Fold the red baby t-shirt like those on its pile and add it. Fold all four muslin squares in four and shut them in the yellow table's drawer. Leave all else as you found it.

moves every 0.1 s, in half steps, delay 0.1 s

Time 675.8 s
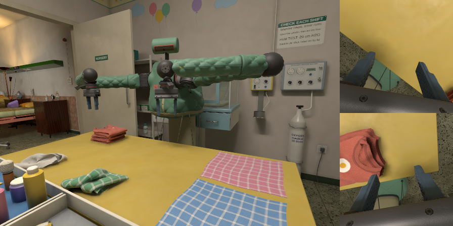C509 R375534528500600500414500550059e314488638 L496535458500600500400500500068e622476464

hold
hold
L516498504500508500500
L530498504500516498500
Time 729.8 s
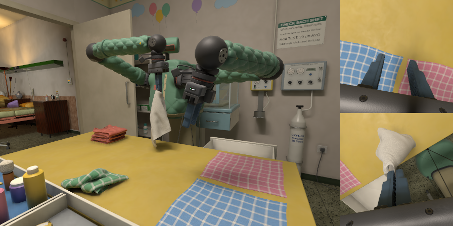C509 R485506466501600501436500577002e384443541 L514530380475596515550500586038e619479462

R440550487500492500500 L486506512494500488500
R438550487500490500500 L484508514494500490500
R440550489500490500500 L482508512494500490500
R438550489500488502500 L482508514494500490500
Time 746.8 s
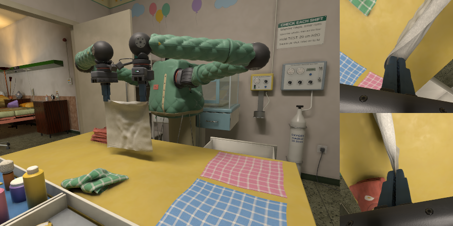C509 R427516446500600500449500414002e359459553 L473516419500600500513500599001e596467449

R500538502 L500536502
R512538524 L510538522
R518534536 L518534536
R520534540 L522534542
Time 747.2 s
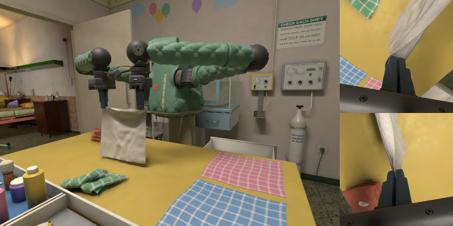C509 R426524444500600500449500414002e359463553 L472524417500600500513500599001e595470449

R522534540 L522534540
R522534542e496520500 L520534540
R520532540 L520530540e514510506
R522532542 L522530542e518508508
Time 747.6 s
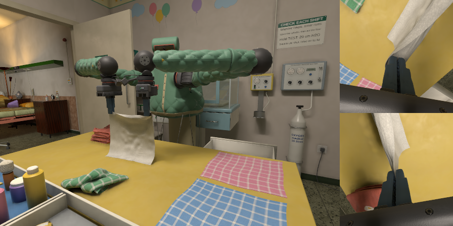C509 R431531452500600500449500414002e356466555 L477531425500600499513501599001e601473451

R522530542 L522530542
R523530544 L525532544
R522530542 L522532542
R522534540 L520534540
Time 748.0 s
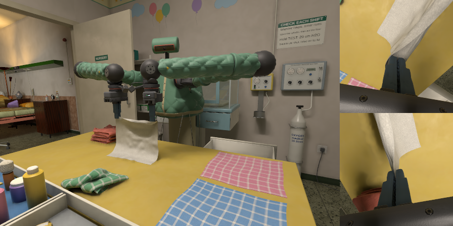C509 R436538460500600500449500414002e354468557 L481538433500600499513501599001e606476454

R520538538 L520536538
R520538538 L520534538
R520536538e500524496 L520536538
R522536540e502520496 L520536538
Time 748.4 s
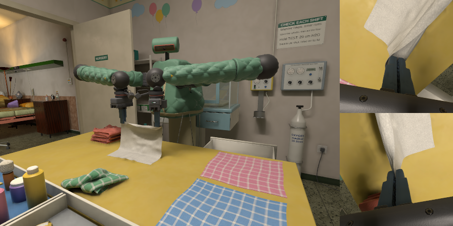C509 R440547468500600500449500414002e352473558 L486546441500600500513500599001e611479456

R520536540e502522496 L520536540e510512506
R520538538e504530494 L522538538
R520536536e500530496 L520534538
R520538538e504526494 L520538538
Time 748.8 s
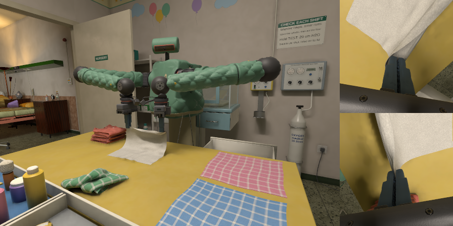C509 R445555475500600500449500414002e352476558 L490555448499600499513501599001e615481459

R518534538 L518534538
R518532536 L518532534
R516522528 L516522528
R512518522 L512518524
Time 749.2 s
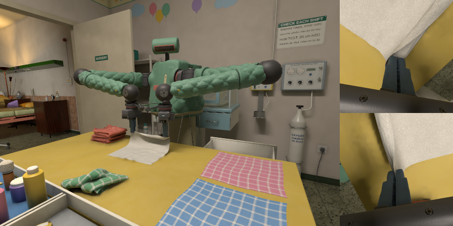C509 R449563482500600500449500414002e351479558 L494563456500600499513501599001e618484461

R508512516 L508512518e496498498
R502504510
hold
L500498502
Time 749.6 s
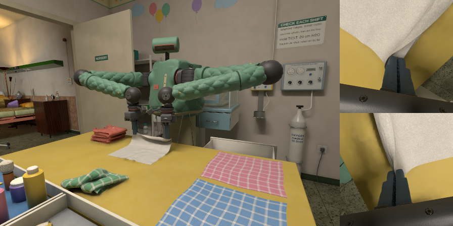C509 R451566485500600500449500414002e351481558 L496566459500600500513500599001e620484462

R500496502
hold
hold
R496492496 L496492496
R492488488 L492486488
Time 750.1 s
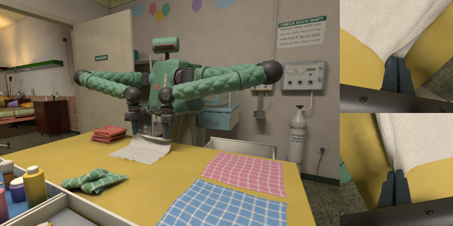C509 R451566486500600500449500414002e351481558 L496566459500600500513500599001e620484462

R486482478 L486482480
R482482470 L482482474
R478484464500498498500 L480484466
R478488464 L480486464
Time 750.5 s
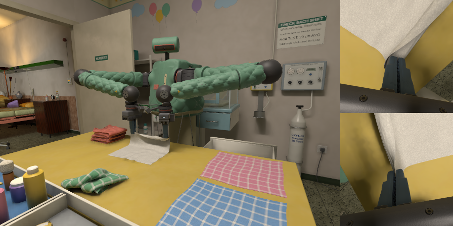C509 R448563481500600500449500414002e351480558 L494563454500600500513500599001e617484460

R478490464 L478490466
R478492464 L478492466500500500500
R478496464 L480496464
R480500464e516506484 L480500464
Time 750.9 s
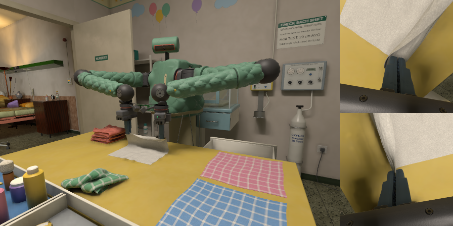C509 R443562473501600500450501413002e352481557 L489562446500600500513500599001e613483457

R480506464 L480506466e466494480
R480512464 L480510466
R480516468 L480516470
R482520470 L480520472
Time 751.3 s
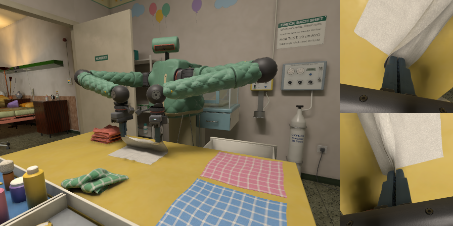C509 R439564465501600501450501413002e354481555 L485564438500600500513500599001e608482454

R482524470 L482522472
R484526474 L484524474
R486528476 L486528476
R488530480 L488530480
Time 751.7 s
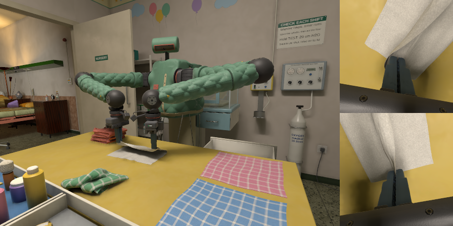C509 R435569458501600500450501413002e356486553 L481569432500600500513500599001e602483451

R490530484 L490528484
R490524488 L492524488
R492518492e516516486 L496518494
R496510496 L498510498e482502490
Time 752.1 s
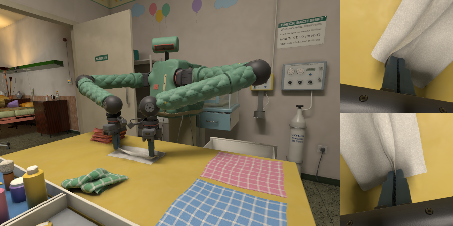C509 R432576454501600500450501413002e357490552 L479576428500600500513500599001e599485449

R500504500 L498504500
hold
L500498502
hold
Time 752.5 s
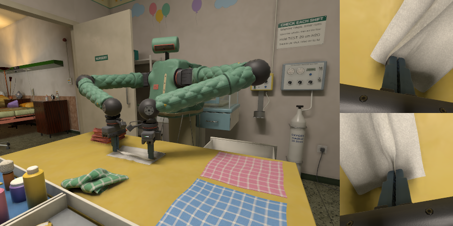C509 R432578453501600500450500413002e358490551 L478578427500600500513500599001e598485449

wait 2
R496496498500500502511 L498496498500504498510
R494496492500500502525 L498496492500506498522
R492496488 L496498490500508500500
R494498488498500500528 L496498490500508500525
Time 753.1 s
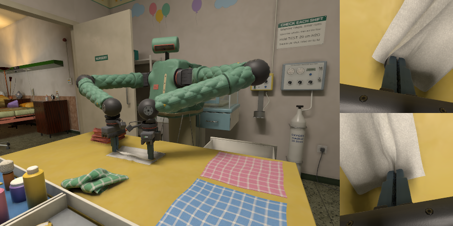C509 R431578452500600500450500413012e359490551 L478578426501600500515500599011e597485449

R494496488 L496498490500508500500
R492496488 L496496490500508500500
R488496482 L494496490500512500500
R486498476 L490494486500516500500
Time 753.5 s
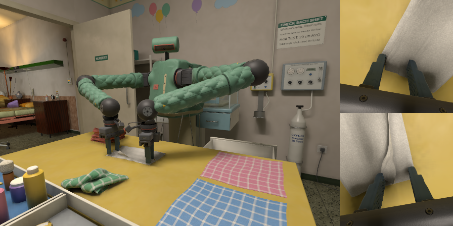C509 R430578449500600500450500413040e359491550 L477578423500600500521499598036e596485448

R484498472 L488494484500520500500
R484496470 L488494484498520500500
R484494470 L488488484498522500500
R484488474 L490476484500522500500
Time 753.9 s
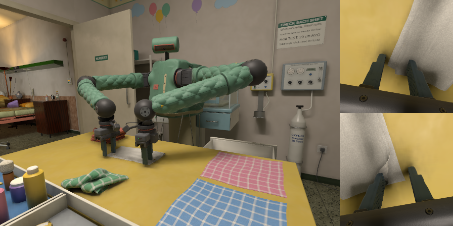C509 R427578443500600500450500413040e362492548 L475578420501600500533500594036e593485447

R478460480e516488486 L502446480500522500500e490484496
R474430488e506470494 L516422476500522500500e508476504
R472426508e494470502 L524426482500514500500
R472442526500502500500 L524450488500506500500
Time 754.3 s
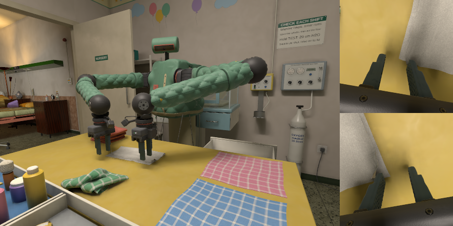C509 R422571437500600500450500413040e363488547 L475569415500600500548500588036e594481447

R468454534 L522466490
R470460530 L518472490
R482474520 L512480494
R494488510
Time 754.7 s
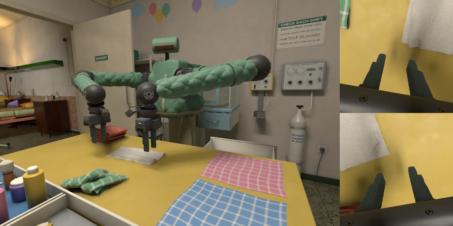C509 R416561443500600500449500414040e356482553 L480560412500600500551500586036e598480449

hold
hold
hold
hold
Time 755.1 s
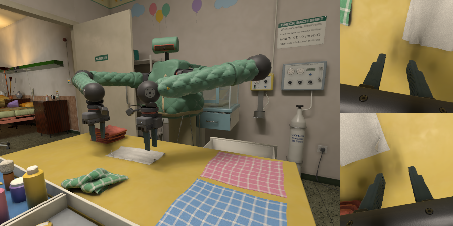C509 R415560444500600500449500414040e355482554 L481560411500600500550499586036e599480450

R498496504 L498496504
L496496504 B500500501
R496498506 L494496506 B500500503
R492498508 L492496506500502500500 B501500504
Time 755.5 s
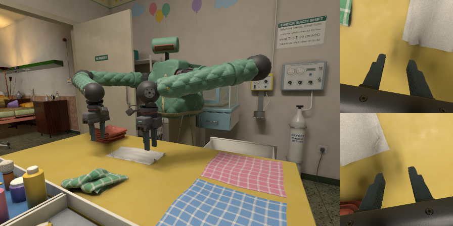C509 R415559444500600500449500414040e355482554 L480560412500600500550499586036e599480450

R490496512500502500500 L488496506 B501500504
R486496512 L484496506500502500500 B502500505
R484498514500502500500 L482496508498502500500 B502501506
R482496516500504500500e496502504 L480496510498504500500 B502501507
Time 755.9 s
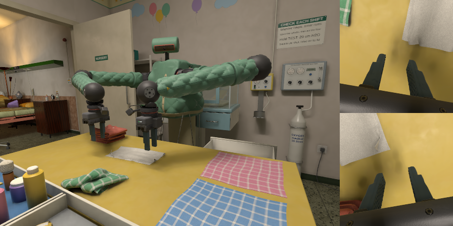C509 R415559444500600500450500414040e354482553 L480560412500600500550499586036e599480450

R482496518 L478496510500504500500 B502500508
R480496520500504500500 L474496512500504500500 B503500510
R476500522500504500500 L472498512500504500500 B503501511
R474496522500504500500 L468496512500504500500 B503501511
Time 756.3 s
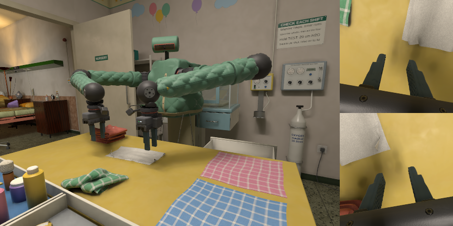C509 R415560444500600500449500414040e352481552 L480560412500600500551500586036e599478449

R474496524500506500500 L468496512500504500500 B503501512
R470496526500506500500 L464496516500506500500 B504501514
R468496528500506500500e486502514 L462496516500506500500 B504501515
R464498530500506500500 L458496516500506500500e454502481 B504500516
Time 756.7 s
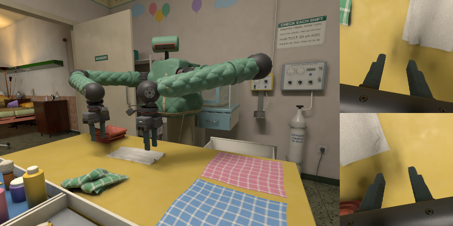C509 R416559444500600500450500414040e349481550 L480560412501600500551499586036e599478449

R464498532500506500500 L456496517500506500500e448498479 B504500516
R462494534500506500500 L452494519500506500500e448496479 B505501517
R460496534500508500500 L452498519500506500500e448504479 B505501517
R460498534500508500500 L452498517500508500500e448506479 B505501518
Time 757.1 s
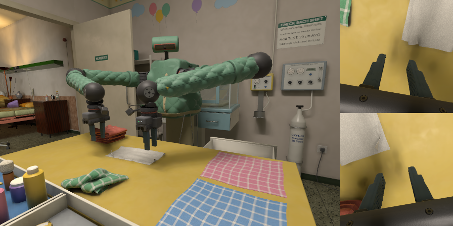C509 R415560444500600500450500414040e346479547 L480560412501600500550499587036e599478448

R456496537500508500500 L448496519500508500500e448504479 B505501520
R454498541500508500500 L446496523498508500500e446498479 B506502521
R454498541500508500500 L446496523498508500500 B506501520
R452496541500508500500 L442494523500510500500 B506501521
